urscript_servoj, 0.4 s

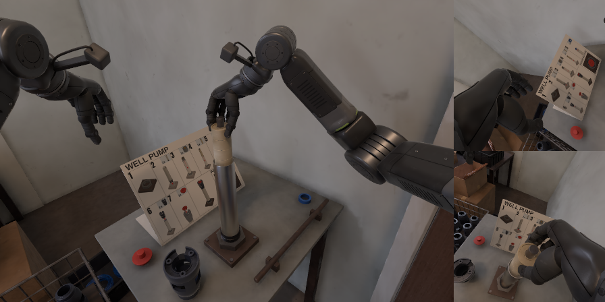R joints 69 25 -31 93 54 -96 37, 560 -120 418, -4 30 -95, 98 17 2, 39, tips 14 20 124, 21 73 126, 4 74 126, -12 65 121, -27 68 109. L joints 86 28 -49 80 61 -82 16, 618 129 473, 16 -7 -98, -89 42 -17, 56, tips 15 -11 124, 22 -83 126, 4 -83 126, -12 -83 122, -28 -85 110. Torso joints 323. Base. Camera 76 119 665, 77 -40 -50, -50 -86 -7
servoj([1.2013, 0.4323, -0.5413, 1.6272, 0.9433, -1.6773, 0.6448]) # right
rq_move(152) # right
set_thumb([0.014, 0.020, 0.124]) # right
set_index([0.021, 0.073, 0.126]) # right
set_middle([0.004, 0.074, 0.126]) # right
set_ring([-0.012, 0.065, 0.121]) # right
set_little([-0.027, 0.068, 0.109]) # right
servoj([1.5003, 0.4811, -0.8467, 1.3934, 1.0616, -1.4360, 0.2854]) # left
rq_move(105) # left
set_thumb([0.015, -0.011, 0.124]) # left
set_index([0.022, -0.083, 0.126]) # left
set_middle([0.004, -0.083, 0.126]) # left
set_ring([-0.012, -0.083, 0.122]) # left
set_little([-0.028, -0.085, 0.110]) # left
set_torso([0.323])
set_base([0.000, 0.000, 0.0000])

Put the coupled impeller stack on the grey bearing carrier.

servoj([1.0484, 0.4632, -0.5577, 1.6842, 0.8896, -1.5673, 0.6310]) # right
rq_move(192) # right
set_thumb([0.018, 0.062, 0.107]) # right
set_index([0.020, 0.047, 0.118]) # right
set_middle([0.005, 0.055, 0.119]) # right
set_ring([-0.012, 0.062, 0.121]) # right
set_little([-0.027, 0.067, 0.109]) # right
rq_move(106) # left
set_index([0.022, -0.082, 0.126]) # left
set_little([-0.027, -0.085, 0.110]) # left
set_base([0.000, 0.000, 0.0002])
